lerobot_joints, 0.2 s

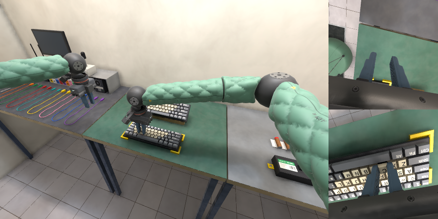R joints 90 8 -100 99 -92 80 -79, 644 218 46, 0 0 -100, 17 99 0, 16. L joints 108 74 -109 110 93 -86 -64, 690 500 153, 0 0 -100, 99 -16 0, 28. Torso joints 602. Camera 149 21 576, 79 13 -60, 16 -99 0
{"right_j1.pos": 90.0, "right_j2.pos": 7.8, "right_j3.pos": -99.7, "right_j4.pos": 99.1, "right_j5.pos": -92.0, "right_j6.pos": 80.4, "right_j7.pos": -78.6, "right_grip.pos": 15, "left_j1.pos": 108.2, "left_j2.pos": 73.6, "left_j3.pos": -109.3, "left_j4.pos": 109.8, "left_j5.pos": 93.5, "left_j6.pos": -86.3, "left_j7.pos": -64.0, "left_grip.pos": 25, "t1.pos": 602.0}

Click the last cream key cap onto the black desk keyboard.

{"right_j1.pos": 90.0, "right_j2.pos": 7.8, "right_j3.pos": -99.9, "right_j4.pos": 99.3, "right_j5.pos": -92.5, "right_j6.pos": 80.1, "right_j7.pos": -78.3, "right_grip.pos": 28, "left_j1.pos": 108.2, "left_j2.pos": 73.6, "left_j3.pos": -109.3, "left_j4.pos": 109.8, "left_j5.pos": 93.5, "left_j6.pos": -86.3, "left_j7.pos": -64.0, "left_grip.pos": 25, "t1.pos": 602.0}
